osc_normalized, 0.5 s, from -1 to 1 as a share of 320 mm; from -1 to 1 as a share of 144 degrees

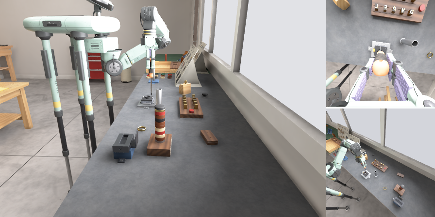R 533 -179 223, 0 0 -100, 32 -95 0, 31. Base. Camera 877 -1285 417, -22 91 -36, 97 24 0

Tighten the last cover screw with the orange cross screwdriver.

[-0.039, -0.006, 0.010, -0.003, -0.001, 0.349, 0.64, 0.000, 0.000, 0.000]
